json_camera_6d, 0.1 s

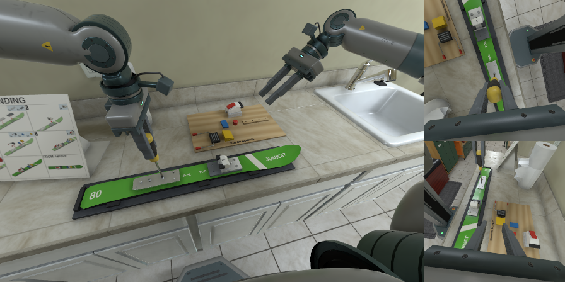R 195 -159 562, -65 63 44, -23 -70 67, 44. L -172 25 437, -1 68 73, 9 73 -68, 29. Base. Head -14 46. Camera 525, 0 -69 -72
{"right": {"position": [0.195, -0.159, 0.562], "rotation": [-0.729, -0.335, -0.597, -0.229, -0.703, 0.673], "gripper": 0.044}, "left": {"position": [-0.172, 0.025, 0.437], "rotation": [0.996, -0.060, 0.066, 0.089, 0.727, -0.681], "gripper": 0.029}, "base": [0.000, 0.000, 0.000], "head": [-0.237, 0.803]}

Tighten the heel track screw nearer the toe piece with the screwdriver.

{"right": {"position": [0.195, -0.159, 0.562], "rotation": [-0.729, -0.335, -0.597, -0.229, -0.703, 0.674], "gripper": 0.044}, "left": {"position": [-0.172, 0.026, 0.439], "rotation": [0.815, 0.421, -0.398, -0.580, 0.589, -0.563], "gripper": 0.000}, "base": [0.000, 0.000, 0.000], "head": [-0.236, 0.800]}
